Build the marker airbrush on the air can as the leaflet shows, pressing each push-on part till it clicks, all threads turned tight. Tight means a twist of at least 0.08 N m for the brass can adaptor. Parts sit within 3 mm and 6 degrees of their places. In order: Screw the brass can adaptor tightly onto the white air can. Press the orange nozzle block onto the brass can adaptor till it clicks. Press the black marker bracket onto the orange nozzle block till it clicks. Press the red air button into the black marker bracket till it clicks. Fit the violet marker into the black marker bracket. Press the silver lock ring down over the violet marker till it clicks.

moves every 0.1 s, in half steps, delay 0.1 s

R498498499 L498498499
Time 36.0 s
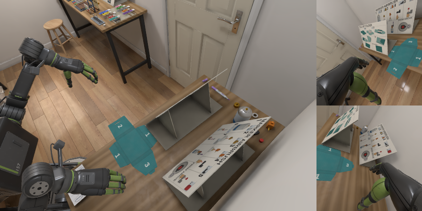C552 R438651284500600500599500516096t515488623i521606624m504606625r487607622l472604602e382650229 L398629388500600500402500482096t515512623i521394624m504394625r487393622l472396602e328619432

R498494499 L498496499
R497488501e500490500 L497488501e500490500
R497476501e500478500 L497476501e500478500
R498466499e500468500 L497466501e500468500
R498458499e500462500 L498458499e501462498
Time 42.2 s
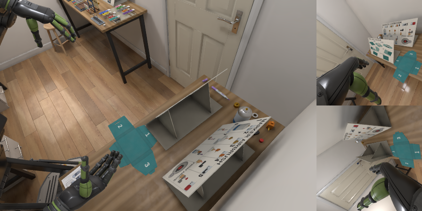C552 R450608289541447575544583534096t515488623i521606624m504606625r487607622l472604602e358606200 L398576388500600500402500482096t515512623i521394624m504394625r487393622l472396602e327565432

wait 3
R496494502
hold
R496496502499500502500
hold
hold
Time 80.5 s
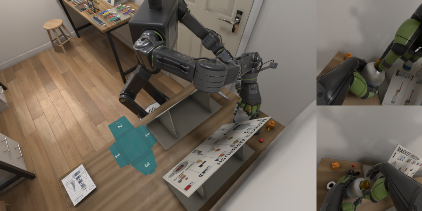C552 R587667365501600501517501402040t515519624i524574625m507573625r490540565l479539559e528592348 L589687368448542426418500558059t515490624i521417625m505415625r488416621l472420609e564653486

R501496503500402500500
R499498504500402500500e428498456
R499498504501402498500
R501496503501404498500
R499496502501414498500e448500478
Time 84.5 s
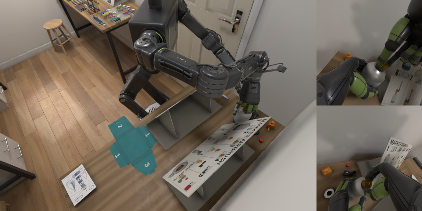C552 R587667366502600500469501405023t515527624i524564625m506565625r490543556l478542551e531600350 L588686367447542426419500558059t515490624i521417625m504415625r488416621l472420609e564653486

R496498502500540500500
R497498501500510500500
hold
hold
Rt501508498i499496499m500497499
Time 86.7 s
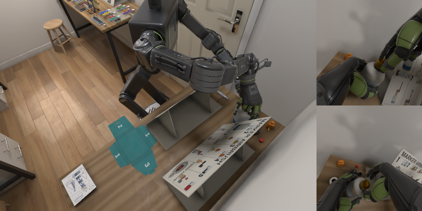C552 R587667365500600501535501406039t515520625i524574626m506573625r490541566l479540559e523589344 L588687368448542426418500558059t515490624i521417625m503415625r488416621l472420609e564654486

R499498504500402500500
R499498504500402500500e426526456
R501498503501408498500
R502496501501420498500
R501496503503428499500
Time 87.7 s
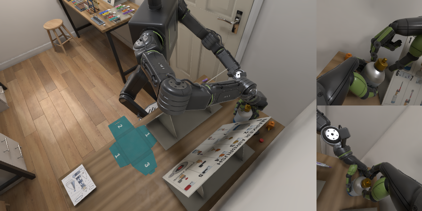C552 R588667366499600501594501533039t515520625i524574626m506573625r490541566l479539560e500594331 L588687368448542426418500558059t515490624i520417625m503415625r488416621l472420609e564654486

R495498504500434500500e514562500 Lm501507500r500503501
R497498505500426500500t500506500i500494500m500496501
R498498503500414500500
R498498506501420498500i500494500m500495500
R498498506501454498500t500505500i500494500m500494500
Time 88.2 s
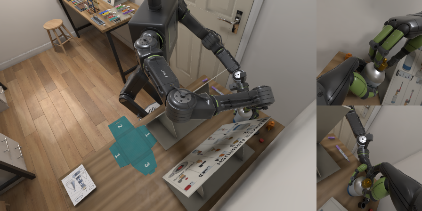C552 R587667366498600500552501585031t515524625i524569626m506570626r490541566l479539560e506607333 L589687368448542426418500558059t515490624i521417625m504415626r487416622l472420609e564654486

Rt500505500i500494500m500494500
Rt500500499i500494500m500495500
R497498501498516499500t500503499i499498499m500498499
R500500500497554501500t500510498i499496499m500496498r500500499l500500499
R501498498499582502500t501516496i499495498m500495497r500500497l501500497e446478477
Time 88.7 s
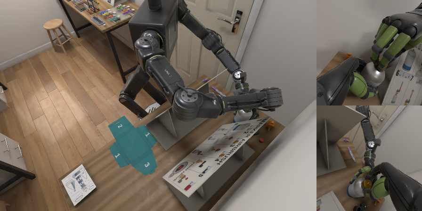C552 R588667367499600500538500593025t515525625i524563626m506565626r490541566l479539560e509609334 L589687368448542426418500558059t515490624i521417625m504415626r487416622l472420609e564654486

R498498499500582500500t501517496i499493498m500493497
R498498499499576497500t501515496r500500497l501501497e464468489
R500498500498570499500r500500497l501501497
R499498502500566500500
R500498500500566500500r500500497l500500498e497476501
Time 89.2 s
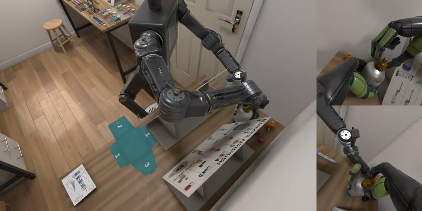C552 R588667366499600500590501544022t515528624i524564626m507566625r490540562l479540556e499602330 L588687368448542426418500558059t515490624i520416625m504415626r487416622l472420609e564654486

R498498499500566500500
R498498499500570500500r500501497l500500498
R500498500500574500500
R500500500499582502500
R497500501499592502500t502515496r499501498l500501499e560496525
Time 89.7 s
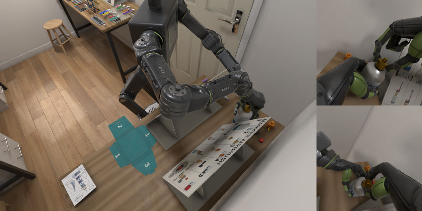C552 R588667366500600502598501481023t515527624i524564626m507566625r490541558l479540553e501599331 L588687367448542426418500558059t515490624i520416625m504415626r487416622l472420609e564654486

R497498501498598499500
R497498501497600501500
R496500499499600502500i498492498r500501499l500501499e579504547
R496500499499598502500
R494498501499598502500
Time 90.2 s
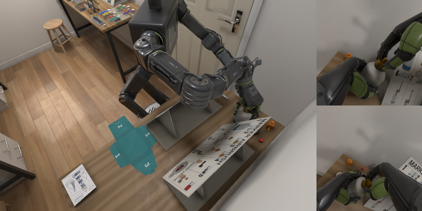C552 R588667366501600502546501411022t516527624i524564626m507565625r490542556l478541551e519599340 L588687367447542426418500558059t515490624i521416625m504415626r487416622l472420609e564654486

R494500501499600502500e560508551
R493500503499598502500e558484557
R493500503499598502500e551472557
R496498502497570501500e532482540
hold
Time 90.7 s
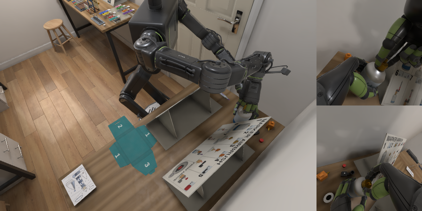C552 R587667366501600500455501411023t516527624i524564626m507565625r490543556l478542551e535597354 L588686368448542426419500558059t515490624i521417625m504415626r488416622l472420609e563653486

R497498501500504500500
hold
Rt500514497i499493498m499494498
Rt500506499i500497499m500497499
Rt500499500i500501500m500501500
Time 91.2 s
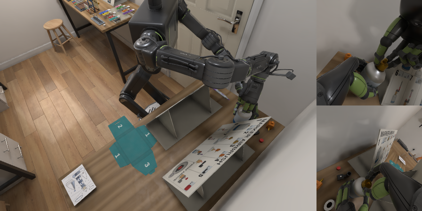C552 R587667366501600500444500417023t516527625i524563626m506565625r490543556l478542551e537597356 L588687367448542426419500558059t515490624i521417625m504415626r488416622l472420609e564654486

Rt500498500i500503500m500503500
Rt500497500i500505500m500505500
Rt499494499i500510500m500508500r500498502l500499501
Rt498495499r500498506l501498505
Rt498496499i500505500r500500505l500499504
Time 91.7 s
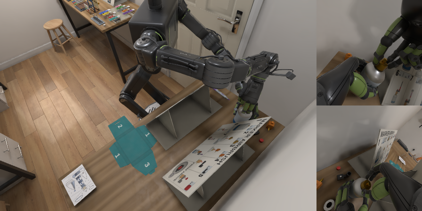C552 R587667366501600500444500417034t517520625i524569626m507570625r490542556l478541551e536597356 L588687368448542426418500558059t515490624i521417625m504415626r487416622l472420609e564654486

Rt499500500r500500503l500499503
Rt500502500r500500502l500500502
Rr500500502
R499496502500470500500r500500502l501500502
R500496500500430500500r500500502e476476478
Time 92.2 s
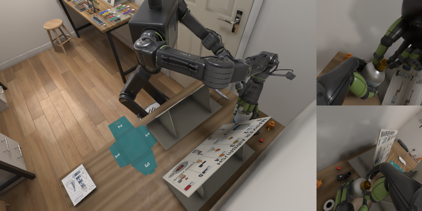C552 R587667366501600500447500415040t515519624i524574626m507574625r490541563l478540557e536597356 L589687368448542426418500558059t515490624i521417625m504415626r487416622l472420609e564654486

R500496500500408500500r500500502l500500502
R499498502500402500500r500500502l500500502 Lt502478498r500503499
R499498502500402500500e445486452
R501498503500402500500r500499501
R502496504501402498500e434492455
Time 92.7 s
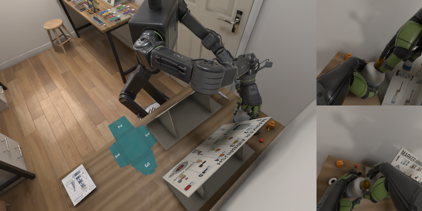C552 R587667365500600501540501409040t515519624i524574626m507574625r490541566l478540559e522591343 L589687368448542426418500558059t515490624i521417625m504415626r487416621l472420609e563653486

R499498504500402500500
R499496504500402500500
R501496503501402498500e430504464
R499498502501410498500
R499496502501422498500
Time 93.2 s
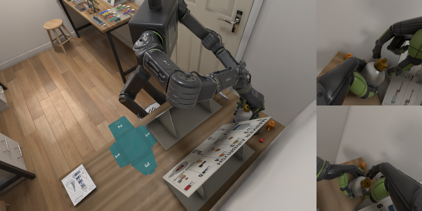C552 R588667366500600501595501469040t515519624i524574626m507574625r490540566l478540559e507591334 L588687368448542426418500558059t515490624i521417625m504415626r487416621l472420609e564654486

R501498503502430501500
R502498501502436501500
R501496503501442498500
R499498504501444498500e495536492
R499498504500440500500e497558491
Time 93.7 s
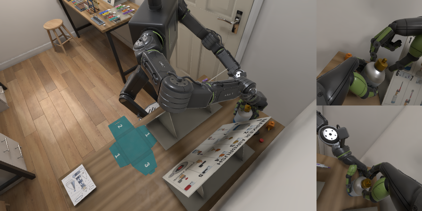C552 R588667366499600501595501531040t515519624i524574626m507574625r490540566l478540559e500592331 L588687368448542426418500558059t515490624i521417625m504415626r487416621l472420609e564654486

R498498503500434500500e509564497
R498496503501430498500t500501500i500498500m500499500e518566502 Le499498497
R497498505501422498500t500504500i500494500m500495500
R497500505500410500500
R498496506499428497500t500504500i500494499m500495500
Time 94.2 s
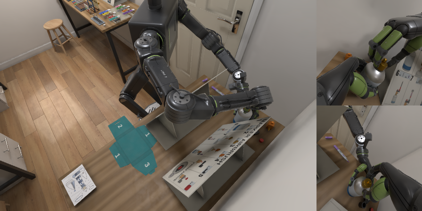C552 R587667366498600500555501583034t515521624i524570626m507571625r490540566l478540559e504607331 L588687368448542426418500558059t515490624i521417625m504415626r487416621l472420609e564653486

R498496506501466498500t500504500i500494499m500495500
Ri500495500m500495500
R497498501t500504500i500496500m500495500
R500498500497526501500t500499500i500496500m500498500
R500498500497568501500t500503499i499499499m500498499
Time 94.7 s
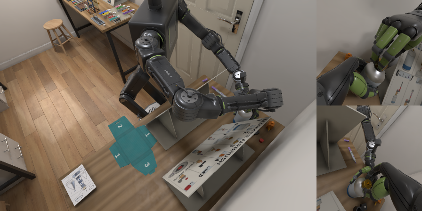C552 R588667367499600501536500593025t515525624i524564625m507565626r490540566l478540559e510610334 L588687368448542426418500558059t516490624i521417625m504415626r487416621l472420609e564653486

R498498499498586499500t501509498i499497499m499496498r500500498l501500498e444480476
R498498499500580500500t501515496i499495498m499494497r500500497e458470487
R500498500500572500500t501514497r500500497l501500497
R500498500500568500500i499493498m500493498r500500497 Lt500479497m500507498r501503500
R499498502500566500500r500500497l500500498
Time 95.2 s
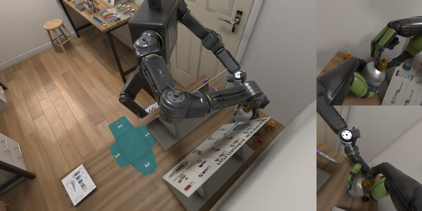C552 R588667366499600501588501547022t516527624i524563625m506565625r490540563l479540557e499604330 L588687368448542426418500558059t516489625i520416625m504415626r487416621l472420609e564653486

R497500501500568500500r500500497l500500498e498502499
R497500501500572500500r500500497l500500498
R498498499498576499500
R498498499497582501500m500493497r500501497l500501498
R498500499499592502500
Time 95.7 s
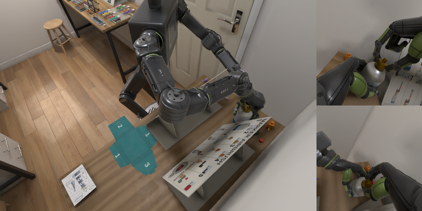C552 R588667366500600502598501481022t516527624i524563625m506564625r490540559l479540554e499603330 L588687367447542426418500558059t516490624i521416625m504415625r488416621l472420609e563653486

R499500502500598500500e566504526
R497500501500598500500r499501499l500501498
R497500501499598502500e578504546
R494500501499600502500
R494498501499600502500r500502499e573510550
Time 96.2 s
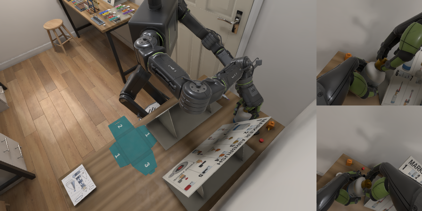C552 R587667366502600502536501407022t516526624i524563625m507564625r490541557l478542551e520605340 L588687368447542426418500558059t516490624i521416625m504415625r488416621l472420609e564654486

R494500501499600502500e568494556
R494500501498600503500e563468558
R493500503499598502500e560450563
R496498502499584502500e543460552
R496498502499546502500
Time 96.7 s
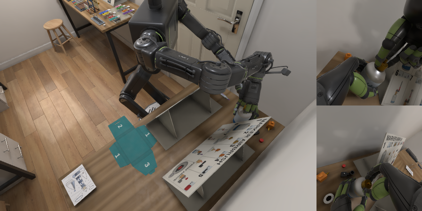C552 R587667366502600500455501411022t516526624i524563625m507564625r490543556l478542551e534599352 L588687368447542426419500558059t515490624i521417625m504415625r488416621l472420609e563653486

R497498501500512500500
Re502494504
hold
hold
hold
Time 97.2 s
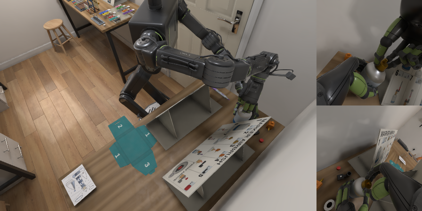C552 R587667366501600500444501417022t516526624i524563625m507564625r490543556l478542551e537596356 L588687368447542426419500558059t515490624i521417625m504415625r488416621l472420609e564653486

Rt500508498i499497499m500496499
Rt500501500i500499500m500499500
Rt500498500i500502500m500502500
Rt500497500i500504500m500504500
Rt500494500i500510500m500509500r500499501l500499501
Rm500508500r500499502
Rt499496499r500498506l500499504
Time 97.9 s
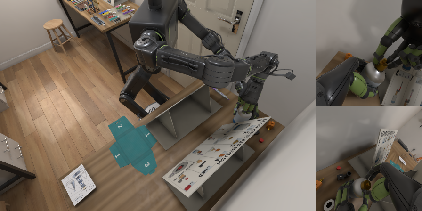C552 R587667366501600500444500417035t516519624i524569625m507570625r490542556l478541551e536596356 L588687368448542426418500558059t515490624i521417625m504415625r488416621l472420609e564653486

Rt499500500r500499504
Rt499502500i500501500l501499506
Rr500498503
R499496502500484500500r500498503l501499504
R499496502500446500500r500499503
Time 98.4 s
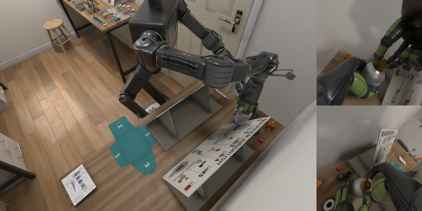C552 R587667366501600500446501416039t515519624i524573625m507573625r490540562l479539558e536596356 L588687368448542426418500558059t515490624i521417625m504415625r488416621l472420609e564653486

R500498500500412500500r500500502
R500498500500400500500e455476459
R499496502500400500500r500501501
R501496503500400500500r500501501
R502498504501400498500e435490453
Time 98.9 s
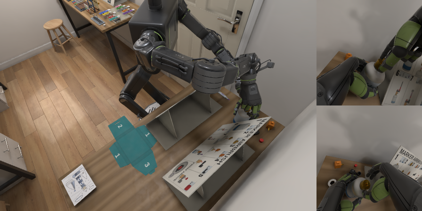C552 R587667365500600501526501403039t515519624i524573625m507573625r490540565l479539559e527592347 L588687368448542426418500558059t515490624i521417625m504415625r488416621l472420609e564653486

R501498503501400498500
R499496504501400498500
R499498504500400500500e430504464
R501498503500406500500
R501496503501420498500e462498485
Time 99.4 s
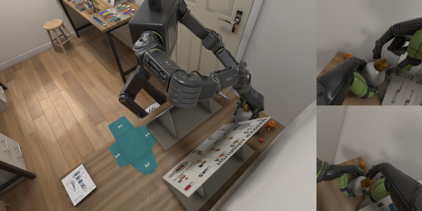C552 R588668366499600501597501474039t515520624i524573625m507573625r490540566l479539559e505591333 L588687368448542426418500558059t515490624i521417625m504415625r488416621l472420609e564654486

R499496502503432499500
R502496501503438499500e488490497
R502498501501442498500e495508497
R501496503499444497500e495534492
R498498503500444500500e497552491
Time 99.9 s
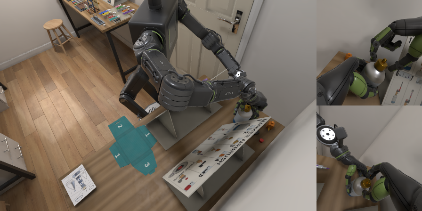C552 R588668366499600501596501527039t515520624i524573625m507573625r490540566l479539559e501590332 L588687368448542426418500558059t515490624i521417625m504415625r488416621l472420609e564653486

R498496503500440500500t500505500i500496500m500495500e500560493
R498496506501432498500e513566499 Li501511500r499503500
R498498506501428498500t500505500i500496500e524566506 Le498500496
R497498505501450498500t500504500i500496500m500495500
R498498503500480500500t500504500i500496500
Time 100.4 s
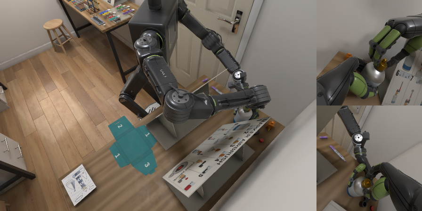C552 R588667367499600501564500576029t515525624i524569625m507569625r490540566l479539559e503606331 L588687368448542426418500558059t515490624i522417626m504415625r487416621l472420609e564654486

Rt500504500i500496500m500495500
R498498503t500499500i500496500m499500500
Rt500501500i499501500m500499500
R499498502498502499500t501508498i499498499m500496498
R499498502498526499500t501517495i499495498m500492497r500500497l500500498
R499498502500556500500t502520494i499492498m499491496l501500497
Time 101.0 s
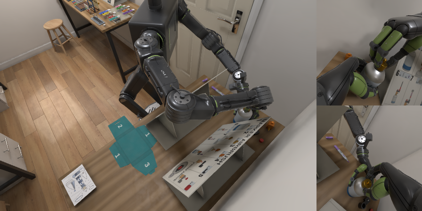C552 R588667367499600500562500579025t515526625i524566625m506566625r490540566l479539559e504607331 L589687368448542426418500558059t515490624i522417626m504415625r487416621l472420609e564654486

R497498501500570500500i499492498r500500497
R499498502500570500500i499491498m500490497r500500497l501501497
R499498502500568500500t502520494i498490497r500500497
R500498500500568500500r500500497l500500498
R498498499499572502500m499490496r500500497l500500498
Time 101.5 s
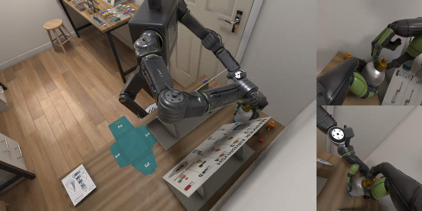C552 R588668366499600501595501531022t515528624i524565625m506565625r490540561l479540555e498603329 L588687368448542426418500558059t515490624i522417626m504415625r487416621l472420609e564654486

R497498501499574502500l500500498
R500500500498582499500
R500500500498592499500r500501498l500501498
R498498499500600500500 Li499512499r501503500
R498500499500602500500
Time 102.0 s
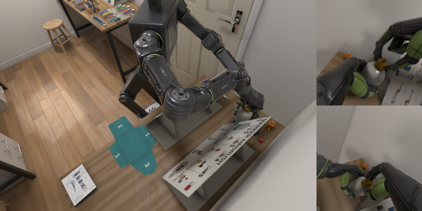C552 R588667366500600502591501458022t515528624i523565625m506564625r491540558l479540552e504604332 L588687368448542426418500558059t516489624i522416626m504415625r487415621l472420609e564654486

R498500499499602502500t501520494r499502499l500501499
R496500499499602502500e579506547
R494500501499602502500
R494500501498602503500e571494553
R494500501499602504500e566464560 Le498498499
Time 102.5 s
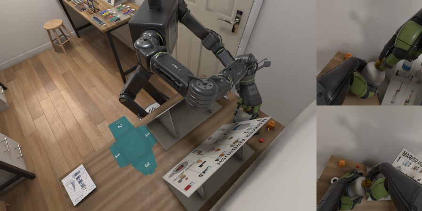C552 R587667366502600501517501402022t514528624i523565625m506565625r490542556l478542551e524606343 L588687367447542426418500558059t516489624i521416626m504415625r488415621l472420609e564653485

R494500501499602502500e558448561
R495500504499582502500t507521493i499493498r500501500e543460552
R496498502499542502500
R496498499500514500500t512521494m500489496
hold
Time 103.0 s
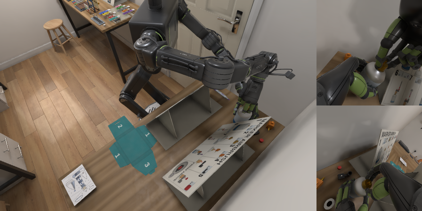C552 R587667366501600499445500416021t508529623i524564624m506565625r490543556l478542551e536597356 L588686367447542426419500558059t515490624i522417626m504415625r488415621l472420609e564653485

R496500502
Rt507512497i499496499m499494498 Lt501488499i499506500m500504500r500502500
Rt500501500i500499500m499500500e502496504 Lt500499500i500501500m500501500r500501500
R499498502t499498500i500502500m500502500 Lt500502500i500498500m500498500r500498500l500498500
Rt500497500i500504500m500505500 Lt500504500i500496500m500496500r500496500l500496500
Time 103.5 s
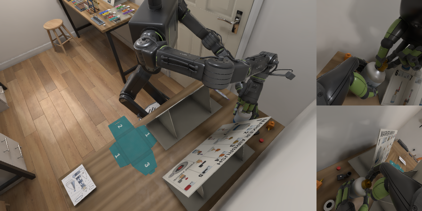C552 R587667366501600499444500417022t509527624i524564625m506565625r490543556l478542551e536597356 L588686367447542426419500558060t515490624i521416626m504414625r488415621l472420609e564653485

Rt502492500i500510500m500510500r500499502l500499501 Lt500509500i500491500m500491500r500491500l500488499
Rt505491500m500509500r500498503l500499504 Lt500519499i500483499m500483500r500483500l500481495
Rt507492500i500507501r500497505l500499503 Lt500515499i500486499m500487500r500487500
Rt506497500r500499506l501499505 Lt500508500m500493500l500492496
Rt502500500l500500503 Ll500496498
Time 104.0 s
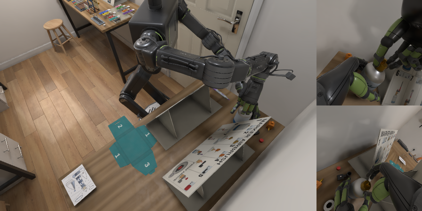C552 R587667366501600500444500417044t514516624i524575625m506575625r490540560l478540554e536597356 L588687368448542426418500558096t515509624i522398625m504398625r488398622l472401605e564653486

Rt500502500r500500504l500500503
Rl500500502e504494505 Le504494498
Rr500500502
R498486503t500502500i499498500m500499500r500500501l501499502e501484506
R498464503t501507499i499496499m500497499r500500499l501499500 L498496503e506494499
